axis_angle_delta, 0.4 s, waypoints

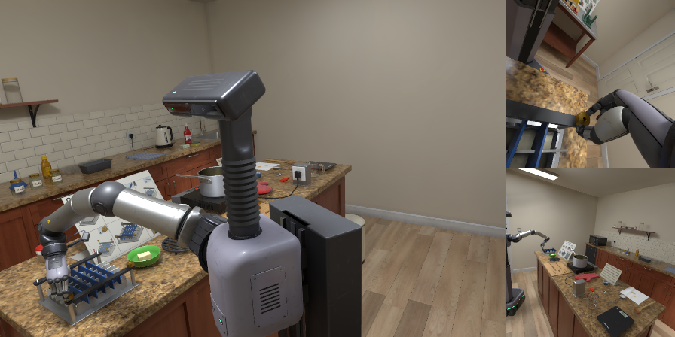R 438 -439 96, -1 0 -100, 3 100 0, 10, tips 13 24 104, 13 56 105, 6 37 58, -8 34 52. Base. Camera 288 589 657, -40 -88 -26, -90 43 -8

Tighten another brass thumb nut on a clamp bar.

position: 0.0 0.0 0.0; rotation: 0.00 -0.01 -1.00 36.1; gripper: 0.0; thumb: 0.1 0.7 -0.2; index: 0.1 -0.9 -0.2; middle: 0.0 0.0 -0.3; ring: 0.0 0.0 -0.3
base: 0.0 0.0 0.0
